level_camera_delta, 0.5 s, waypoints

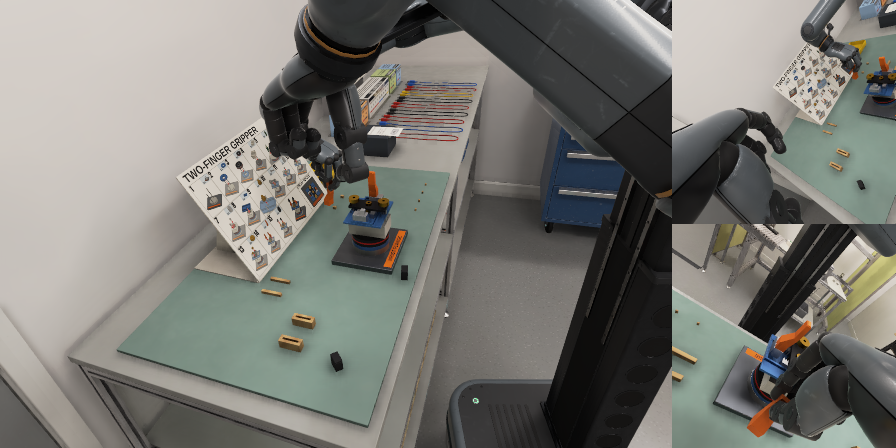R -58 491 921, 5 100 -1, 87 -5 -49, 1, tips 17 37 123, 24 55 125, 6 54 124, -14 43 57. L -31 197 399, 0 100 0, 65 0 -76, 32, tips 17 -13 109, 27 -79 110, 6 -44 75, -13 -40 67. Base. Camera 660, -5 55 83, 100 9 0

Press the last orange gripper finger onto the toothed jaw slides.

R511470446502425500499t506530486i498480491m500488494r500500500 L500500500500500500501t500501500i500500500m500500500r500500500 B500500500
